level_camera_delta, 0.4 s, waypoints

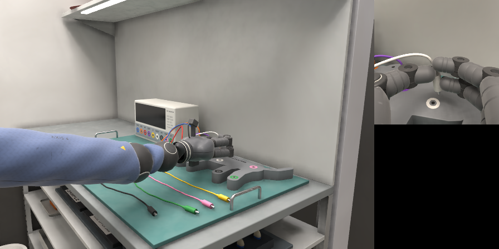R 108 237 932, 64 5 77, 77 -1 -64, 0, tips 0 -13 159, 15 3 161, -15 15 160. Base. Camera 1230, 0 19 98, 100 0 0

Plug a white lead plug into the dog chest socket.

R479481478484490500501t500514492i500489493m500487493 B500500500
